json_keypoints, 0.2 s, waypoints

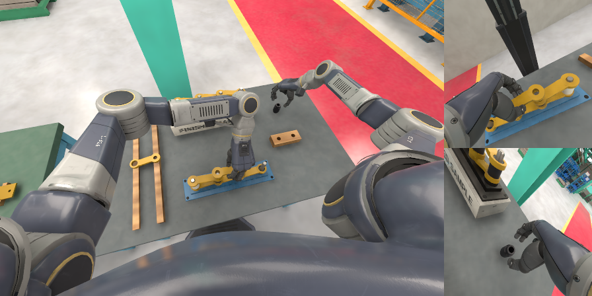R 609 -374 75, 0 0 -100, 82 57 0, 48, tips 15 15 124, 24 79 125, 6 78 125, -10 40 66, -21 39 59. L 290 -72 115, -2 24 -97, 100 9 0, 22, tips 15 -28 124, 24 -64 125, 7 -65 125, -10 -43 56, -22 -42 51. Base. Head -9 62. Camera 98 -13 660, 46 -7 -89, -16 -99 0
{"right": {"points": [609.5, -374.3, 195.5, 581.4, -393.9, 75.5, 637.4, -354.9, 75.4], "thumb": [15.4, 15.2, 124.4], "index": [24.2, 78.5, 125.0], "middle": [5.8, 78.2, 125.2], "ring": [-9.6, 40.4, 65.6], "little": [-21.5, 39.2, 59.3]}, "left": {"points": [292.5, -100.4, 231.6, 310.6, -69.9, 115.1, 269.0, -73.5, 115.2], "thumb": [15.0, -27.8, 124.0], "index": [24.2, -64.4, 125.3], "middle": [6.8, -64.6, 125.0], "ring": [-10.3, -43.2, 55.6], "little": [-21.7, -41.6, 51.0]}, "base": [0.0, 0.0, 0.000], "head": [-0.158, 1.083]}

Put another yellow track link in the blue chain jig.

{"right": {"points": [608.9, -374.0, 186.8, 580.7, -393.7, 66.9, 636.9, -354.6, 66.8], "thumb": [15.4, 15.3, 124.4], "ring": [-9.6, 40.4, 65.8], "little": [-21.2, 39.2, 58.7]}, "left": {"points": [292.4, -100.7, 230.9, 302.2, -69.6, 114.6, 275.8, -72.0, 114.8], "thumb": [18.1, -55.1, 113.9], "index": [21.9, -49.8, 120.3], "middle": [5.8, -50.9, 119.0], "ring": [-10.5, -43.6, 55.3], "little": [-21.2, -41.5, 51.0]}, "base": [0.1, 0.0, 0.000]}
